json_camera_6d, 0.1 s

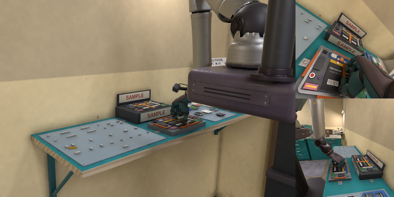R 135 100 1144, -3 98 22, -49 -20 85, 11, tips 17 29 106, 17 65 107, 6 43 74, -10 40 66, -21 39 59. Base. Camera 355, 3 -98 -21
{"arm": {"position": [0.135, 0.100, 1.144], "rotation": [-0.871, 0.086, -0.484, -0.491, -0.203, 0.847], "gripper": 0.011, "thumb": [0.017, 0.029, 0.106], "index": [0.017, 0.065, 0.107], "middle": [0.006, 0.043, 0.074], "ring": [-0.010, 0.040, 0.066], "little": [-0.021, 0.039, 0.059]}, "base": [0.000, 0.000, 0.000]}

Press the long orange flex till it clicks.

{"arm": {"position": [0.136, 0.097, 1.144], "rotation": [-0.865, 0.087, -0.495, -0.502, -0.197, 0.842], "gripper": 0.011, "thumb": [0.017, 0.028, 0.107], "index": [0.017, 0.065, 0.108], "middle": [0.006, 0.043, 0.074], "ring": [-0.010, 0.041, 0.066], "little": [-0.021, 0.040, 0.059]}, "base": [0.000, 0.000, 0.000]}
